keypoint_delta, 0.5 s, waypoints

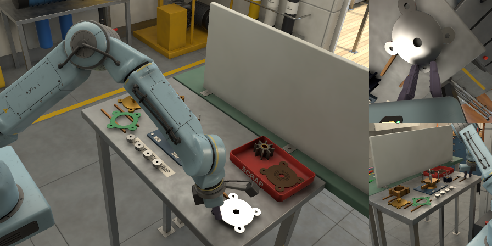R 109 695 567, 26 97 1, 4 0 -100, 24. Base. Camera 717, 3 60 80, 100 -4 0

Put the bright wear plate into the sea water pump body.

R504500475487500508506500531 B500500500
